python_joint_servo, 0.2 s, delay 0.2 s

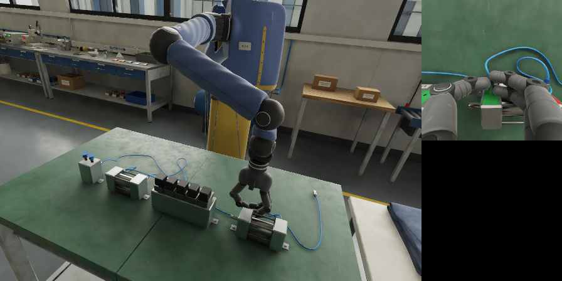R joints 84 27 -105 76 -71 -2 83, 877 -180 899, 1 0 -100, 56 83 0, 0, tips 0 -14 159, 15 5 160, -15 13 161. Torso joints 852. Base. Camera 1444 -451 1473, -87 17 -46, 15 99 8
arm.servo_j([1.469, 0.479, -1.833, 1.332, -1.244, -0.029, 1.456])
arm.gripper.move(0.000)
arm.move_thumb(0.000, -0.014, 0.159)
arm.move_index(0.015, 0.005, 0.160)
arm.move_middle(-0.015, 0.013, 0.161)
torso.move(0.852)
base.move(0.000, 0.000, 0.000)

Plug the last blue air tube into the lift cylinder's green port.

arm.servo_j([1.468, 0.473, -1.835, 1.292, -1.240, -0.017, 1.427])
arm.move_thumb(0.000, 0.010, 0.142)
arm.move_index(0.015, -0.014, 0.147)
arm.move_middle(-0.015, -0.008, 0.149)
